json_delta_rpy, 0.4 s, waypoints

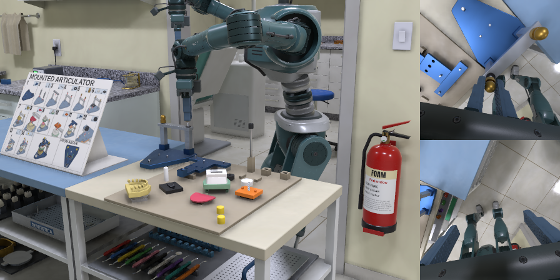R 398 -124 1191, 0 0 -100, 0 -100 0, 110. L 379 219 1003, -1 0 -100, -17 -99 0, 18. Base. Camera 416 1707 1332, -7 -96 -26, -100 8 -2

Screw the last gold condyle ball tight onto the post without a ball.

{"left": {"position": {"x": -0.2, "y": -1.0, "z": -10.9}, "grip": 0.00}, "base": {"forward": -0.4, "left": 0.1, "turn_left": 0.0}}
